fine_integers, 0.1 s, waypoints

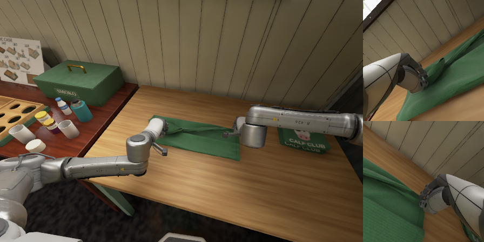R 633 -200 23, 25 -4 -97, 96 -13 25, 0, tips 18 48 132, 26 62 135, 6 60 134, -11 58 131. L 590 151 31, 46 -6 -89, -88 11 -46, 0, tips 18 -48 132, 25 -61 136, 6 -58 134, -11 -55 132. Base. Head 7 46. Camera 135 10 592, 69 8 -72, 12 -99 0
63334,-19964,2291,22083,19373,2414,0,1842,4849,13165,2577,6243,13501,574,6030,13375,-1140,5755,13144,59033,15072,3064,-18391,20843,-5192,0,1825,-4768,13213,2515,-6139,13553,551,-5836,13397,-1128,-5521,13168,0,0,0,1197,7992

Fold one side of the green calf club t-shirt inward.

63429,-20060,2198,22112,19390,2361,0,1842,5549,12865,2377,5343,13201,674,5830,13275,-1144,5909,13146,59074,15091,3126,-18391,20843,-5190,0,1825,-5668,12913,2315,-5139,13253,651,-5536,13397,-1128,-5821,13168,19,-10,2,1161,7996
